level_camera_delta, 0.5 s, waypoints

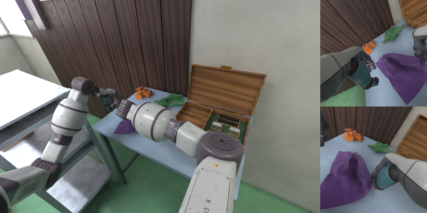R -171 646 675, -15 98 11, 60 0 80, 0, tips 21 47 154, 30 63 155, 6 60 153. L -345 573 763, 1 100 2, -46 2 -89, 31, tips 22 -33 152, 30 -84 154, 6 -85 154. Base. Camera 1554, -5 61 79, 100 8 0

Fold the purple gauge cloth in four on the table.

R501502496508500511500t505537483i498474488m501492495 L505558422499500500505t500504501i500498501m500499501 B500500500
